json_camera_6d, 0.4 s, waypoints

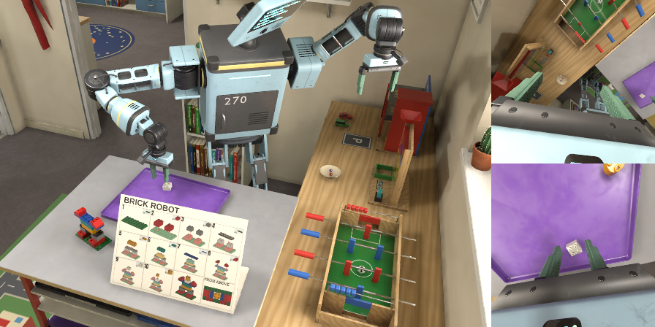R -344 56 1764, -3 81 59, -92 -25 29, 44. L 446 -256 1501, -3 81 59, -97 12 -21, 110. Base. Camera 1175, 3 -81 -59
{"right": {"position": [-0.344, 0.056, 1.764], "rotation": [-0.379, 0.538, -0.753, -0.925, -0.246, 0.289], "gripper": 0.044}, "left": {"position": [0.446, -0.256, 1.501], "rotation": [0.243, 0.575, -0.782, -0.970, 0.122, -0.211], "gripper": 0.110}, "base": [0.000, 0.000, 0.000]}

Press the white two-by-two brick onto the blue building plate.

{"right": {"position": [-0.326, 0.068, 1.812], "rotation": [-0.113, 0.587, -0.802, -0.993, -0.088, 0.075], "gripper": 0.044}, "left": {"position": [0.446, -0.256, 1.501], "rotation": [0.242, 0.575, -0.782, -0.970, 0.122, -0.211], "gripper": 0.110}, "base": [0.000, 0.000, 0.000]}
